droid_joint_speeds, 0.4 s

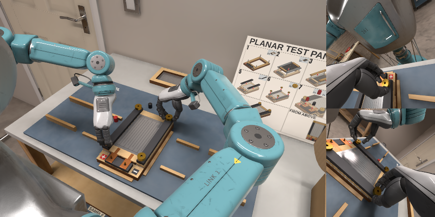R joints 93 23 -86 65 114 -65 -57, 576 -66 68, 0 0 -100, -1 100 0, 21, tips 15 27 125, 24 63 126, 6 63 125. L joints 103 27 -101 97 129 -72 -82, 391 54 80, 1 0 -100, 80 60 1, 21, tips 14 -29 124, 24 -65 126, 6 -64 126. Torso joints 268. Base. Camera 64 -313 614, 66 35 -67, 47 -88 0

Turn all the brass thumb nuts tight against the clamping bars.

[0.22, 0.30, -0.39, 0.77, -0.73, 0.74, 1.83, 0.96, 0.002, 0.021, -0.004, -0.002, -0.003, -0.002, 0.000, -0.003, -0.003, 0.39, 0.44, -0.43, 0.76, -0.58, 1.21, 1.85, 0.67, 0.002, 0.011, 0.000, 0.000, -0.011, 0.000, 0.000, -0.014, 0.000, -0.002, 0.000, 0.000, 0.000]
